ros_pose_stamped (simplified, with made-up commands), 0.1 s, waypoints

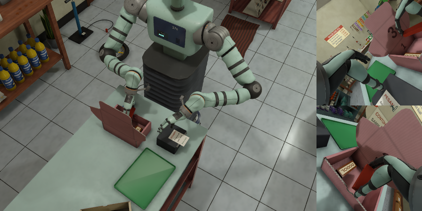R 476 7 926, 1 -2 -100, 98 18 1, 75, tips 12 -8 104, 18 80 106, 4 80 106. L 472 221 954, 37 -21 -90, -85 31 -42, 75, tips 13 4 105, 18 -83 106, 3 -83 106. Base. Camera 1151 578 2180, -51 -30 -80, -53 85 2
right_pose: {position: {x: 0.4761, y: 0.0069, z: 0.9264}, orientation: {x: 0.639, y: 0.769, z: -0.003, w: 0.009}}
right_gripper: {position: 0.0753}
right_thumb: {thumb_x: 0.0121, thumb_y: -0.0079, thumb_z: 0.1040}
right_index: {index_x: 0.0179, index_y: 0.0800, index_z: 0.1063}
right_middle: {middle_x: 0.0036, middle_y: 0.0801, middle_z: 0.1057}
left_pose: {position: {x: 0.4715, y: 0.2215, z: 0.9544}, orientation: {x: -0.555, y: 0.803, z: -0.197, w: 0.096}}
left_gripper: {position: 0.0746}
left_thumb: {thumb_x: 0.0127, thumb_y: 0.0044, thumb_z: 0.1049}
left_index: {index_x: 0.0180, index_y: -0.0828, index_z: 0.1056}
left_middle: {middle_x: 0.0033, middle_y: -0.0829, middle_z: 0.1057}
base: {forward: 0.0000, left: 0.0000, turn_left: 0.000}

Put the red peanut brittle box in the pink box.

right_pose: {position: {x: 0.4883, y: 0.0187, z: 0.9253}, orientation: {x: 0.705, y: 0.710, z: 0.000, w: 0.001}}
right_gripper: {position: 0.0605}
right_thumb: {thumb_x: 0.0127, thumb_y: 0.0029, thumb_z: 0.1070}
right_index: {index_x: 0.0177, index_y: 0.0741, index_z: 0.1071}
right_middle: {middle_x: 0.0037, middle_y: 0.0740, middle_z: 0.1056}
left_pose: {position: {x: 0.4712, y: 0.2213, z: 0.9543}, orientation: {x: -0.552, y: 0.805, z: -0.196, w: 0.095}}
left_gripper: {position: 0.0742}
left_thumb: {thumb_x: 0.0127, thumb_y: 0.0043, thumb_z: 0.1050}
left_index: {index_x: 0.0179, index_y: -0.0820, index_z: 0.1056}
left_middle: {middle_x: 0.0034, middle_y: -0.0831, middle_z: 0.1057}
base: {forward: 0.0000, left: 0.0001, turn_left: 0.000}
